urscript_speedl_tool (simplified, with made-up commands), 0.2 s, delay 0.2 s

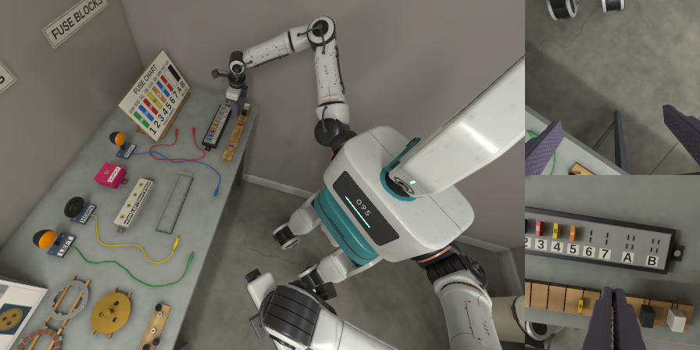R -19 817 779, 0 100 0, 24 0 97, 4. L 85 616 -4, 0 100 0, 51 0 -86, 128. Base. Camera 881, 11 86 49, 99 -13 0

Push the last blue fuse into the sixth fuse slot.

right: speedl(in_tool([0.120, -0.055, 0.028, 0.00, 0.00, 0.00]), a=5)
right: rq_move(255)
left: speedl(in_tool([0.000, 0.000, 0.000, 0.00, 0.00, 0.00]), a=5)
left: rq_move(0)
set_base([0.000, 0.000, 0.00])
